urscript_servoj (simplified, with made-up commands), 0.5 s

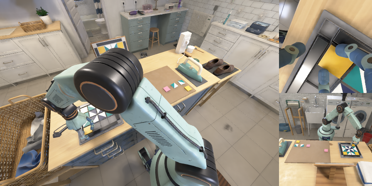R joints -43 32 90 4 62 42, 320 372 36, -25 0 -97, 97 -1 -25, 47, tips 0 -41 147, 25 11 150, -25 11 150. Torso joints 222. Base. Camera 41 175 601, 53 -29 -79, -48 -88 0
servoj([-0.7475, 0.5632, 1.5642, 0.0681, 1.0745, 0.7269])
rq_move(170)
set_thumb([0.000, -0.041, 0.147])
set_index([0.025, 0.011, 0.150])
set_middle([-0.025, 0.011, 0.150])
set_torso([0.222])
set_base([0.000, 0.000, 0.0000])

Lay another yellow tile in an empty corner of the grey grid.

servoj([-0.7484, 0.5575, 1.5623, 0.0675, 1.0820, 0.7285])
rq_move(119)
set_thumb([0.000, -0.050, 0.147])
set_index([0.039, 0.022, 0.148])
set_middle([-0.040, 0.021, 0.147])
